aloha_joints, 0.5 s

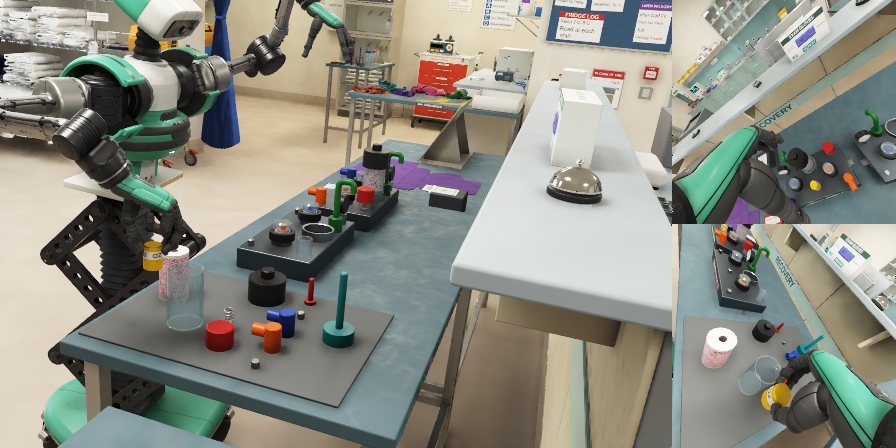R joints 92 113 -84 97 122 -71 -58, 334 -546 168, 1 0 -100, 80 60 0, 24, tips 15 28 124, 24 67 125, 6 67 125, -10 40 58, -21 40 52. L joints 117 60 -59 107 87 -109 44, 426 252 447, 0 1 -100, -100 0 0, 96, tips 15 12 123, 21 -106 124, 4 -106 125, -13 -107 122, -28 -104 102. Torso joints 273. Base. Camera 818 -1459 575, -18 93 -33, 97 21 8
[2.038, 1.049, -1.036, 1.862, 1.518, -1.895, 0.766, 1.00, 0.015, 0.012, 0.123, 0.021, -0.106, 0.124, 0.004, -0.106, 0.125, -0.013, -0.107, 0.122, -0.028, -0.104, 0.102, 1.612, 1.970, -1.469, 1.688, 2.131, -1.237, -1.004, 0.25, 0.015, 0.028, 0.124, 0.024, 0.067, 0.125, 0.006, 0.067, 0.125, -0.010, 0.040, 0.058, -0.021, 0.040, 0.052, 0.273, 0.000, 0.000, 0.000]

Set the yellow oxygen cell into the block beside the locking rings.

[2.038, 1.049, -1.036, 1.862, 1.519, -1.896, 0.766, 1.00, 0.015, 0.012, 0.123, 0.021, -0.106, 0.124, 0.004, -0.106, 0.125, -0.013, -0.107, 0.122, -0.028, -0.104, 0.102, 1.594, 1.869, -1.412, 1.897, 2.153, -1.278, -1.004, 0.10, 0.017, 0.048, 0.118, 0.022, 0.057, 0.123, 0.005, 0.056, 0.122, -0.010, 0.041, 0.057, -0.021, 0.041, 0.051, 0.273, 0.000, 0.000, 0.000]
